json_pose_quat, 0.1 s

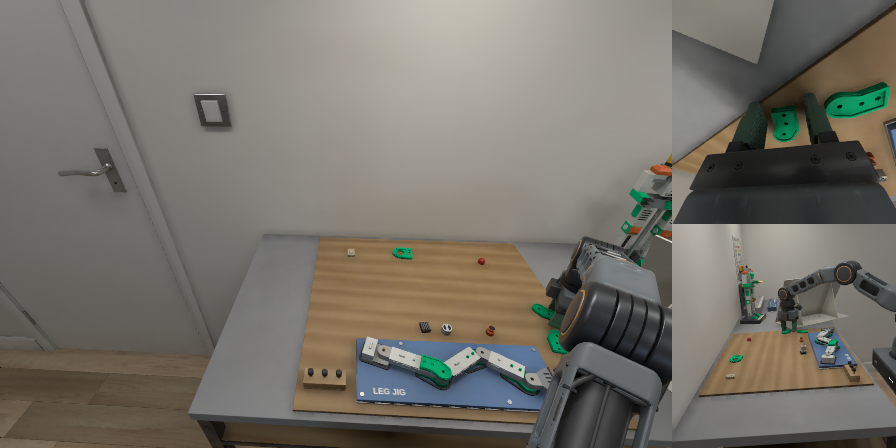R 545 -338 21, 0 0 -100, -89 45 0, 48. Base. Camera 28 173 622, 82 6 -57, 7 -100 0
{"arm": {"position": [0.545, -0.338, 0.021], "rotation": [0.002, 0.523, -0.852, 0.001], "gripper": 0.048}, "base": [0.000, 0.000, 0.000]}

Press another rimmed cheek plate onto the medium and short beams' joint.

{"arm": {"gripper": 0.008}}
